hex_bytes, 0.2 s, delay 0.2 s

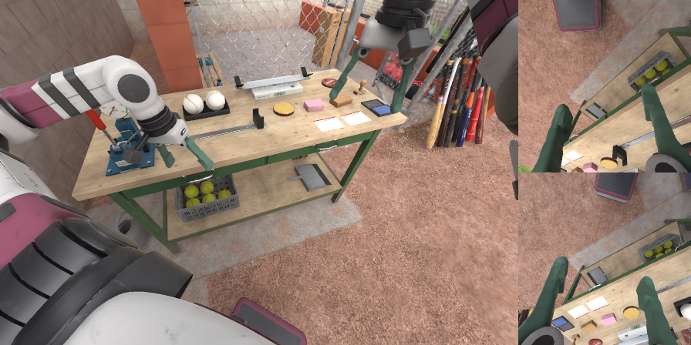R 208 190 352, 0 100 0, -90 0 45, 100. L -180 351 328, 17 98 5, -96 16 24, 100. Camera 708, 0 77 64, 100 0 0

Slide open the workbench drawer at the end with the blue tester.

8008018008008008000007449099E79586D75DF666
